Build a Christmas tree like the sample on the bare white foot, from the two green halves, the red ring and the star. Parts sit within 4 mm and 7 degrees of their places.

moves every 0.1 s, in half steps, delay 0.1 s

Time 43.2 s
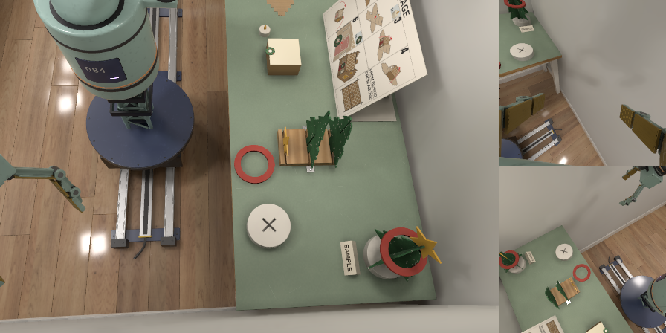C570 R412694278536583457439486422176e392522372

hold
B497500503
B488500510
B475500519
B462500528
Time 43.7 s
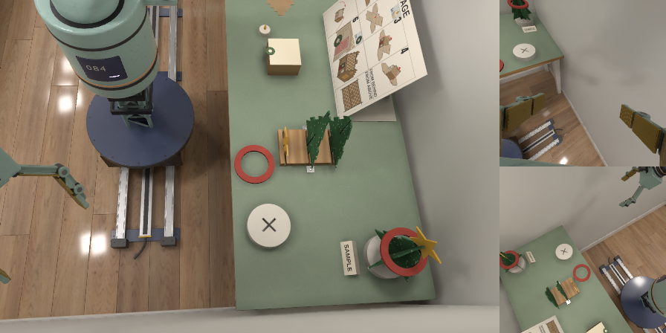C570 R416695281537583458440487421176e393522374

B452501536
B445503543
B440505547
B437507549
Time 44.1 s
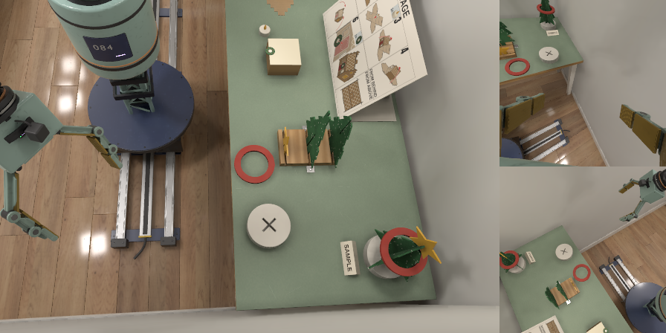C570 R434695304541583463449486415176e400522391

B438509548
B441511546
B448512542
B456511535
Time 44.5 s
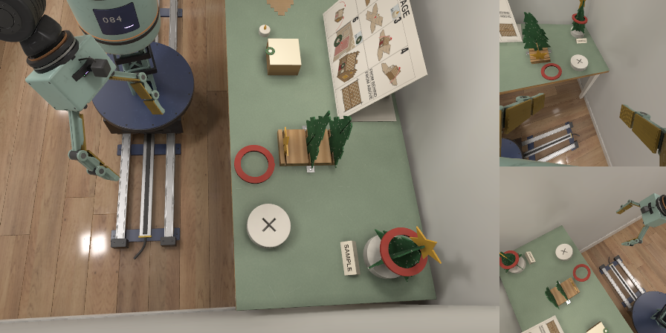C570 R456694336545583468461486409176e411521418

B466509527
B478507518
B490504509
hold
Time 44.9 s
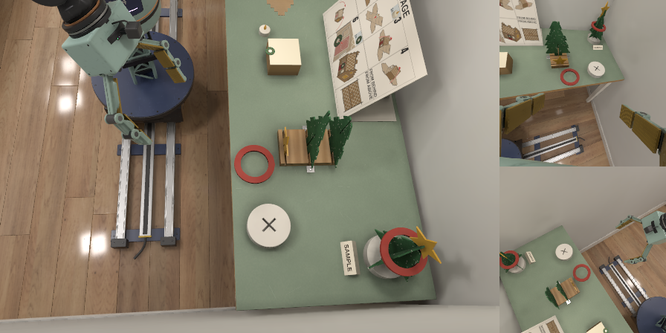C570 R467694354547583471468485406176e417521436

hold
hold
hold
hold
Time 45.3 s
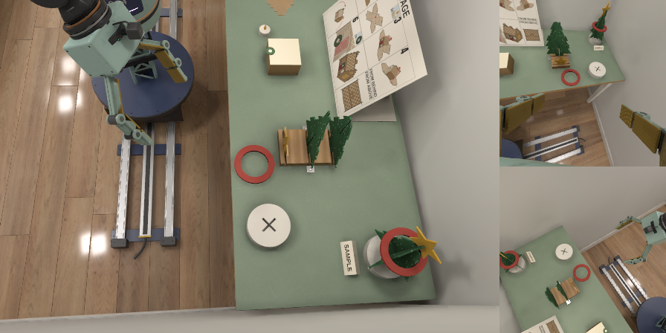C570 R467694354548583472468486406176e417522436

R513496507496494505500
R528490517491488509500
R545482528485480515500
R553480530483476519500
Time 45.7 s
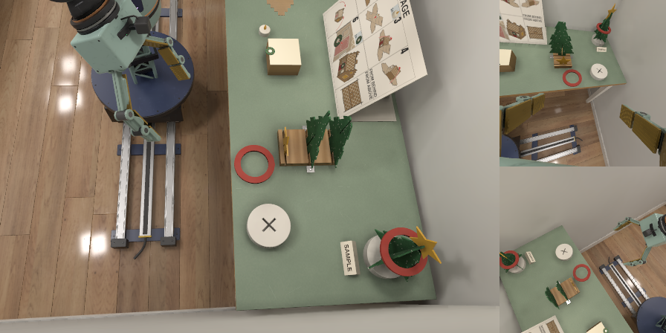C570 R471693356546584471475481405176e419521438

R560480533483472519500
R561480532483472519500
R559480532482472517500
R561480532482472517500
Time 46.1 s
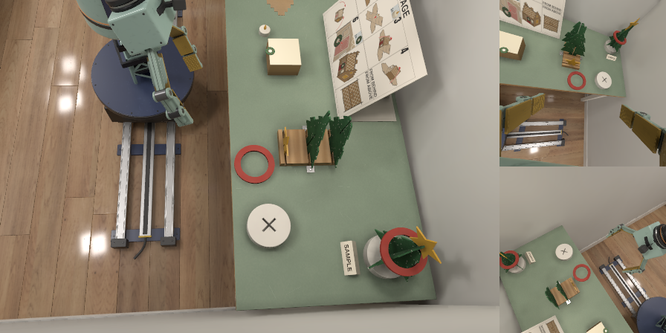C570 R483689363540586468498466406176e426517448

R561484532482472517500
R563482531482472517500
R564484533482470517500
R565484530484470516500
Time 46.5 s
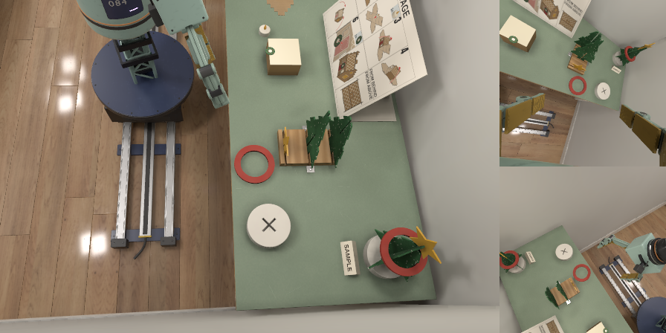C570 R496685370535586464522455413176e433515457

R567486529484472516500
R566486528484472516500
R560488526485474515500
R553488521486478512500
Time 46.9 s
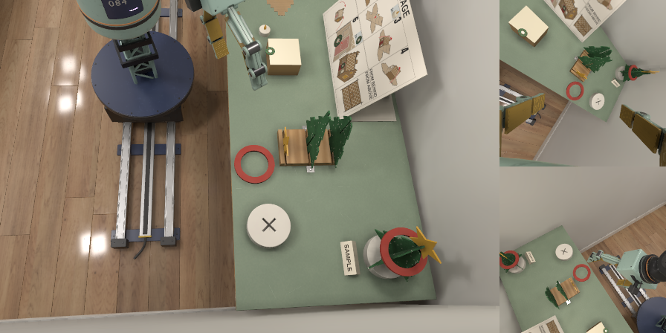C570 R510683376531586460545449427176e439514463

R553488521487478514479
R561490523485476515500
R571492525485474518460
R576494526483474519464
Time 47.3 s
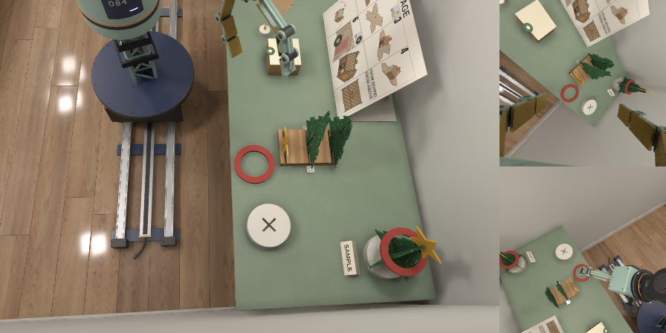C570 R522681381528585456562448441162e446515467

R578496525483474519460
R577500524483474519469
R580504520483474519460
R583510518482474521500
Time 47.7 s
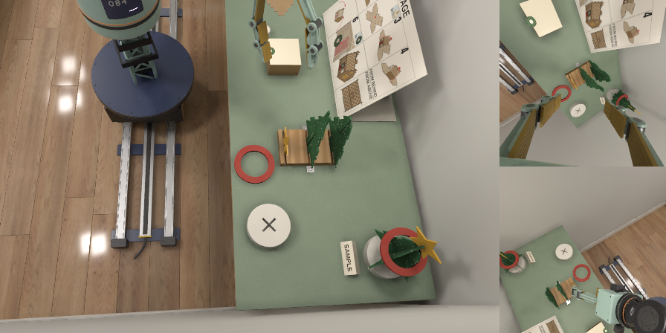C570 R538681386524583450580454461104e457517470

R585514512482474521466
R585520510480476522500
R584526506480478522463
R584530504481478524500
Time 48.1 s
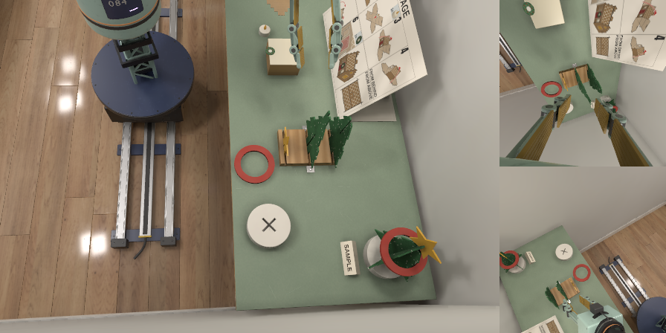C570 R556685389519580444592466482058e473524471

R585536496481480524480
R585544489480482525500
R577550482480484525500
R561554471481488527500
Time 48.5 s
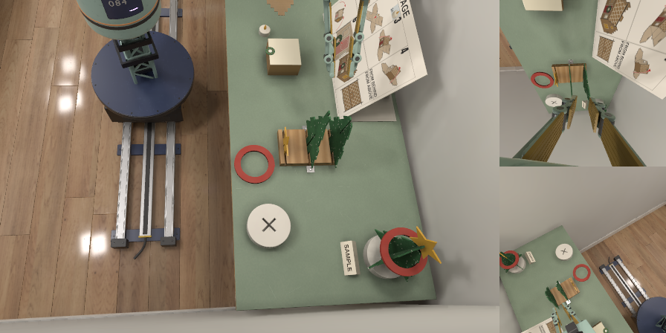C570 R574693388511576436599484498032e493535471

R544552464483490523500
R526542465486494517500
R510526472491496509500
R504516482494498506500
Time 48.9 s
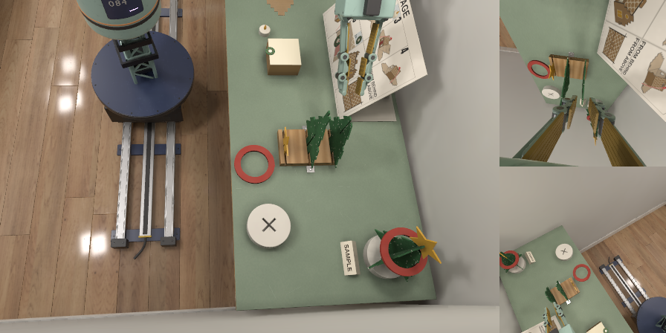C570 R582703381502571429600501504032e510550468

R500510488
R502504495498498501500
hold
hold
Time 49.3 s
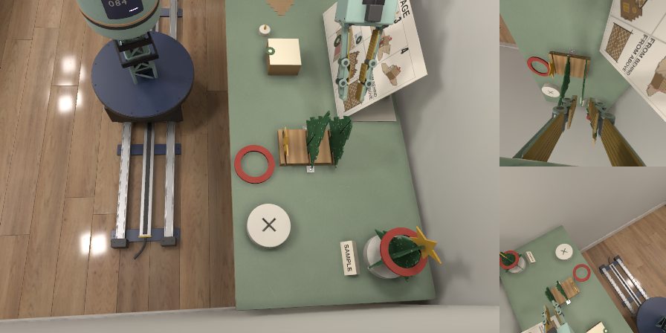C570 R582705379501569428600503505032e513553466

hold
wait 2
R499500498
hold
hold
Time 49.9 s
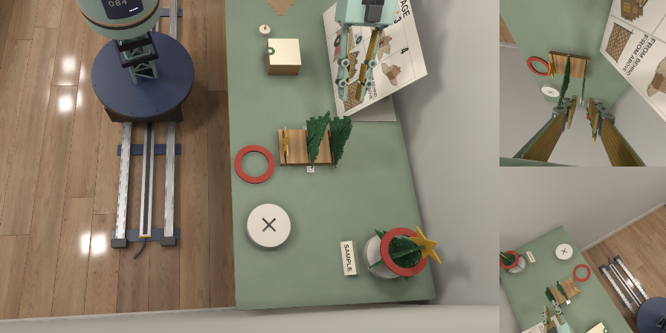C570 R582705379501569428600503505032e513553466

hold
R499510487
R500522470
R498534460
R497536458
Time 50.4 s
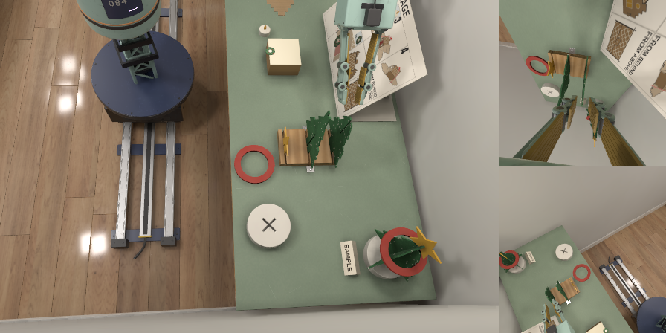C570 R582707376501569428600503505032e514555464

R498536460
R501534461
R500528468
R500520475
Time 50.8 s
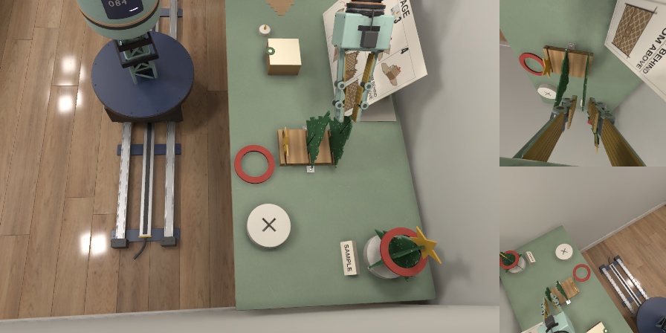C570 R582715367501570428600504505032e517561457

R498514485
R499510489
R499504494
hold
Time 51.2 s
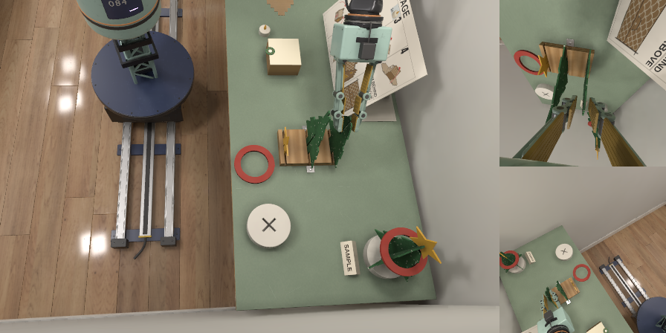C570 R582718363501570428600503505032e518564454

hold
R500498500500500500468
hold
R500500500
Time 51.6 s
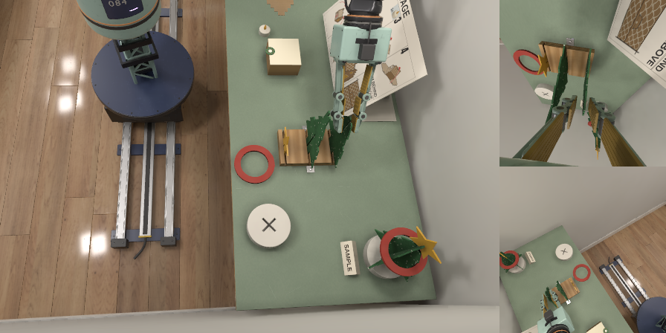C570 R582718363501569428600503505029e518564454

hold
hold
hold
hold
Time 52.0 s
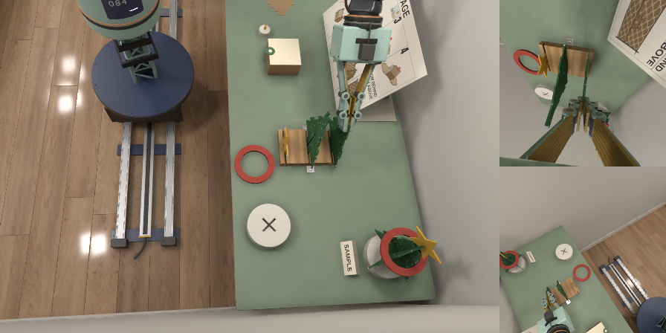C570 R582718363501569428600503505003e518564454

hold
R500478500
R500452496497498499500
R494432481494490497500
R487432459487480493500
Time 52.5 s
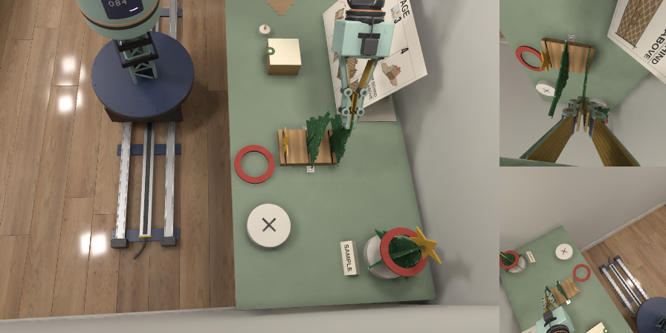C570 R582711362503568427600503506003e516561455

R478438439486474492500
R474442432485472490500
R470450425488474491500
R469454423490476490500
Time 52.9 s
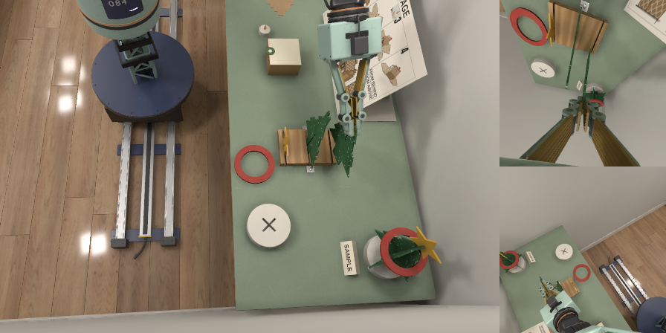C570 R577698349520560423597499524003e504551451

R467460420495476491500
R460466419496476493500
R454472421496478493500
R446484423499480494500
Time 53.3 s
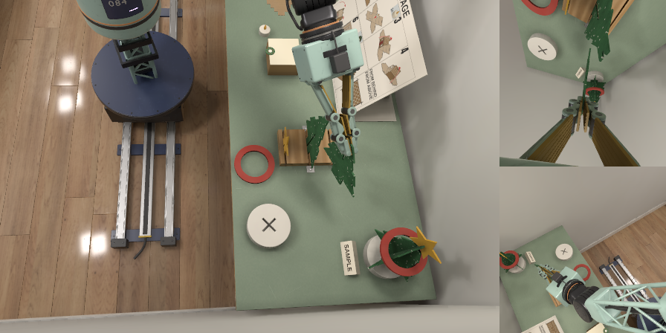C570 R569691333536556425592495540003e490546440

R440496426501480497500
R434506431503480501500
R431518438505480504500
R428528444506482506500
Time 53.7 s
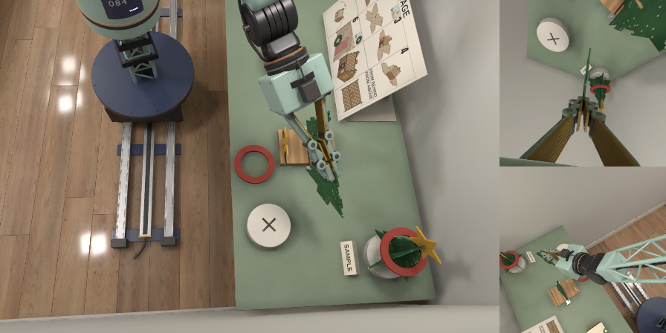C570 R557690318546557432585494553003e476545428

R428534448507482508500
R429540450506482510500
R430544452507482512500
R433552457506482515500
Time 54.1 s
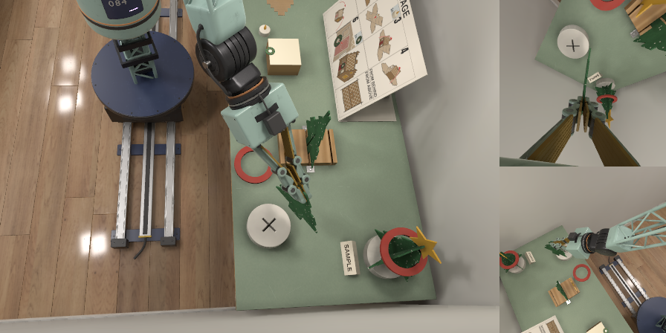C570 R541698307551563441578496563003e464547415

R448552467505484513500
R471544482503490510500
R489536492501494506500
R499524498
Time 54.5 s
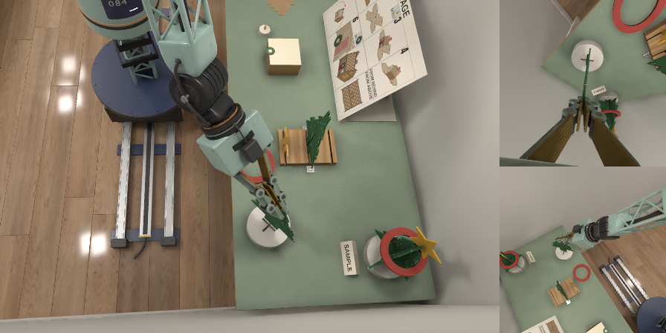C570 R532708301552569449571499570003e457553405

R500514500
hold
hold
R501498502501500502500
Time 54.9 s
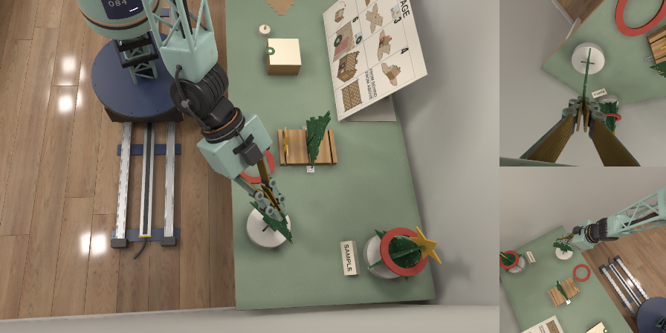C570 R532711301551569449571500571003e458555403

hold
hold
hold
R500502500
R503506501
